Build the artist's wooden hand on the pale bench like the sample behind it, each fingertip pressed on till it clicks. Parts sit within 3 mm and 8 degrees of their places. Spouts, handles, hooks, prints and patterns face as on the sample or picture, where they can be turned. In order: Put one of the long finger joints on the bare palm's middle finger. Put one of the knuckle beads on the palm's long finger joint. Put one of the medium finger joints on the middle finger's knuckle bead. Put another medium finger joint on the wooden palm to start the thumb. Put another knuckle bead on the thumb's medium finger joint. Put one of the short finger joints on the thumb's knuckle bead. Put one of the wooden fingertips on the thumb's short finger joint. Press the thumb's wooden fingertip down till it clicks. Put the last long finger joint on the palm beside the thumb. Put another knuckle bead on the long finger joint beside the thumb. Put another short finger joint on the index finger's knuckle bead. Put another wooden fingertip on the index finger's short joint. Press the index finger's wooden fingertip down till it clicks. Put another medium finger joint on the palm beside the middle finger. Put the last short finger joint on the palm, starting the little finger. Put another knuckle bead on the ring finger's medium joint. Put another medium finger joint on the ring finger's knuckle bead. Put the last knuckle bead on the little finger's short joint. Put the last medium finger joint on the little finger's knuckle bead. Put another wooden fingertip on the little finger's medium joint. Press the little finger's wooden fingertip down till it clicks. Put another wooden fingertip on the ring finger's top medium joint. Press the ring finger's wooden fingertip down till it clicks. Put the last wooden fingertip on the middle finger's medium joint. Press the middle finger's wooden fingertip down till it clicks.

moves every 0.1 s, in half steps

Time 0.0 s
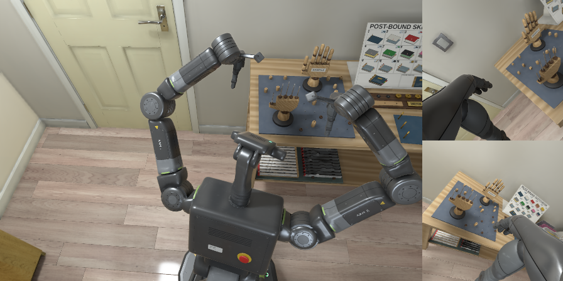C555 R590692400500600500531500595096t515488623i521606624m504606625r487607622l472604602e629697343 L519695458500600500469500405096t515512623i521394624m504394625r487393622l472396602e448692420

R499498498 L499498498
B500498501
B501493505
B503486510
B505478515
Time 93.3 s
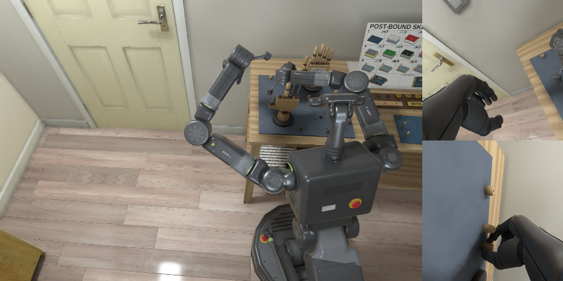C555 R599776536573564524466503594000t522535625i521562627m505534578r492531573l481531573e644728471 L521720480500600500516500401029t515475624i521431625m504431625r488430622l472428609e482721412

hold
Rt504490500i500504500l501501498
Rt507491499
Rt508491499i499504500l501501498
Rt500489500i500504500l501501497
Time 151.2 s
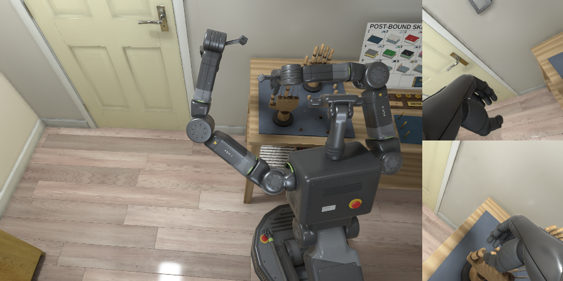C555 R560732474500600505497495600022t515530625i521568627m504565626r487576622l472578610e640696451 L498704482500600500516500401029t515475624i521431625m504431625r488430622l472428609e484715412

R507482548500518500500i500504499m500506499r500505500
R513500568500524500500i500500499r500500499l500501500
R530520576498528501500r500497500l500497500
R549532569498528501500r500496500l500496500
R573540558498526501500r500496500l500496500
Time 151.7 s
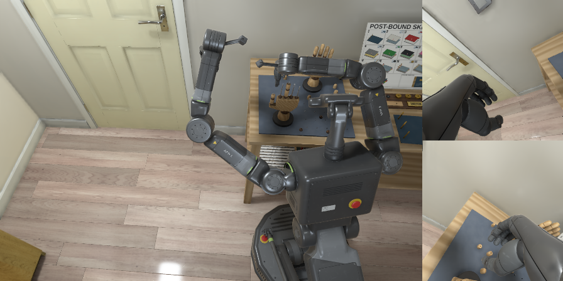C555 R567735490500600503519497598030t515525625i521569626m504569626r487575622l473579609e640699454 L498704482500600500516500401029t515475624i521431625m504431625r488430622l472428609e484715412

R585546543498522501500r500496500l500496500
R593550533498520501500r500495500l500496500e569516527
R593554526497518499500l500495500e571516521
R591554520497516499500
R592558517497516499500
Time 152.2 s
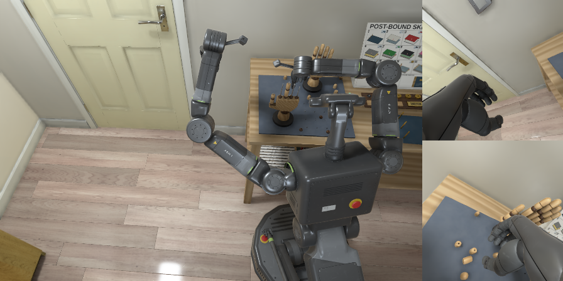C555 R590750498500600501534499594030t515525625i521569626m504569626r487570622l472572610e658703460 L498704482500600500516500401029t515475624i521431625m504431625r488430622l472428609e484715412

R592560517500518500500
R589560516500518500500
R584564513498516501500
R573562510497514499500
R552550507
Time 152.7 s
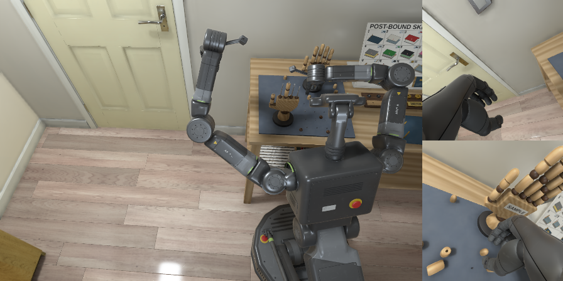C555 R609764501500600500546500589030t515525625i521569626m504569626r487570622l472572610e676711463 L499704482500600500516500401029t515475624i521431625m504431625r488430622l472428609e484715412

R531536504500506500500
R512518500
R503506498
hold
hold
R503510498
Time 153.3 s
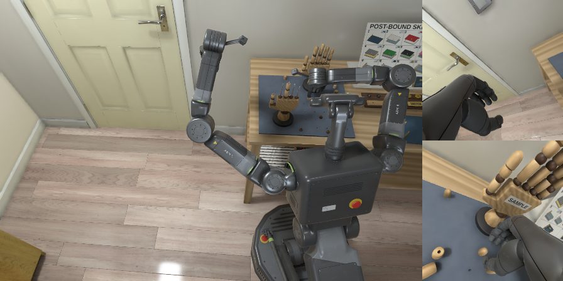C555 R613770502500600500549500587030t515525625i521569626m504569626r487570622l472572610e679714463 L498704482500600500516500401029t515475624i521431625m504431625r488430622l472428609e484715412

R503524498
R503532498
R502530499e494510506
R502518499
hold
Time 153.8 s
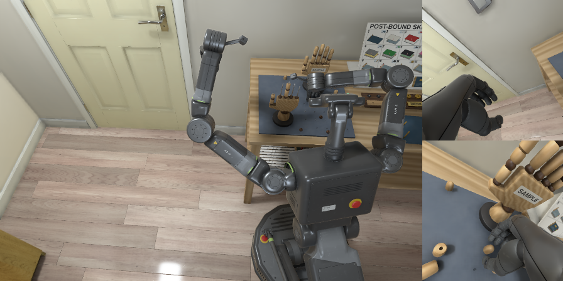C555 R613777502500600500549500587030t515525625i521569626m504569626r487570622l472572610e678716465 L498704482500600500516500401029t515475624i521431625m504431625r488430622l472428609e484716412

hold
hold
Rt501509499i501496500m500495500
Rt501509500m500496501
Rt501509500m500496501
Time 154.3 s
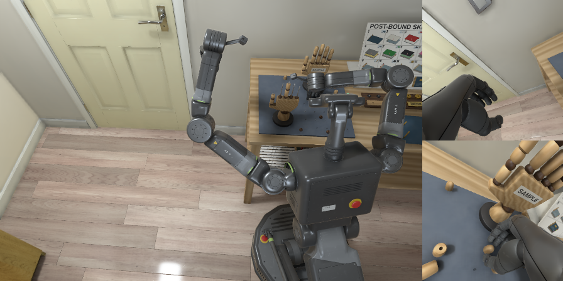C555 R613776502500600500549500587021t516531624i521566626m504566626r487570622l472572610e678716464 L498704482500600500516500401029t515475624i521431625m504431625r488430622l472428609e484715412

Rt500506500i500496500m500496501
hold
Rt500502500i500496500m500495500
Ri500496500m500495499
Rt500503499m500494499
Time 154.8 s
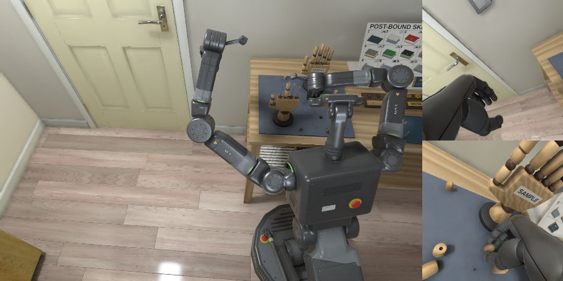C555 R613776502500600500549500587011t516535625i522562626m504561627r487570622l472572610e678716464 L498704482500600500516500401029t515475624i521431625m504431625r488430622l472428609e484715412

Ri500496500m500494498
Rt499503499m500494498
Rt499504499m500493498
Rt499506498i499496500
Rt498507498m501495498
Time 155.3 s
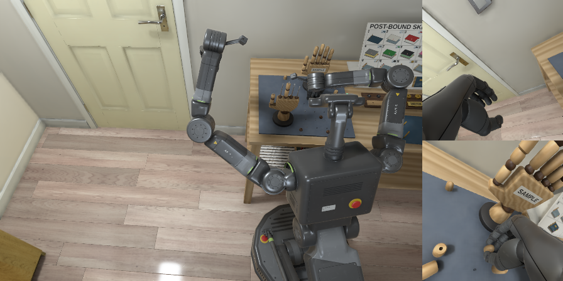C555 R613776502500600500549500587009t516534625i522560627m503557627r487570622l472572610e678716464 L498704482500600500516500401029t515475624i521431625m504431625r488430622l472428609e484715412

Rt498508498i499495499
hold
hold
Rt498504499
Rt498506498
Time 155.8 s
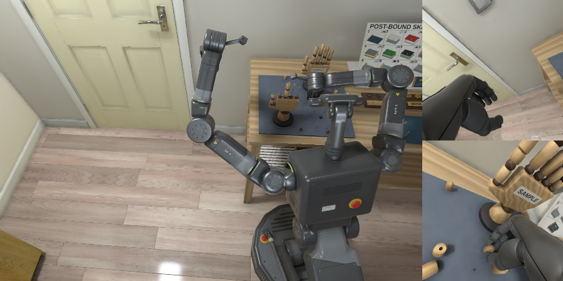C555 R613776502500600500549500587009t515534625i521559627m504557627r487570622l472572610e678716464 L498704482500600500516500401029t515475624i521431625m504431625r488430622l472428609e484715412

Rt498507498
Rt498508498
Rt498510497
Rt498511497
hold
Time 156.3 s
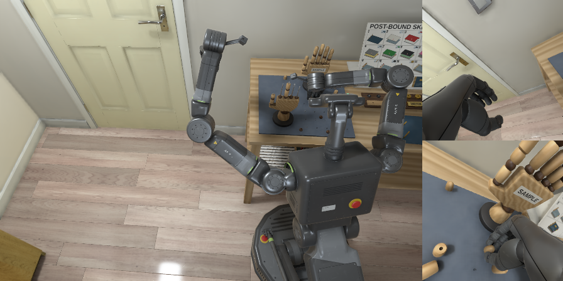C555 R613776502500600500549500587009t514534625i521559627m504557627r487570622l472572610e678716464 L498704482500600500516500401029t515475624i521431625m504431625r488430622l472428609e484715412

hold
hold
hold
hold
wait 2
R502490499
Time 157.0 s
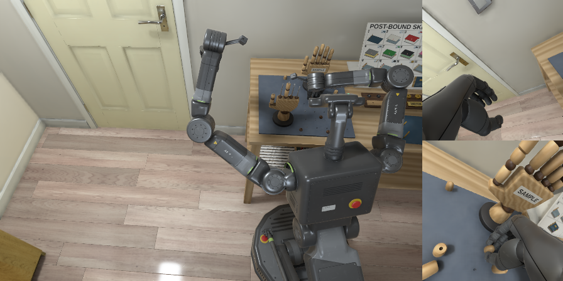C555 R613776502500600500549500587009t513535625i521559627m504557627r487570622l472572610e678716464 L498704482500600500516500401029t515475624i521431625m504431625r488430622l472428609e484715412

R502480499
R496460498500498500500
R487442494
R465428489500494500500
R443420485500490500500
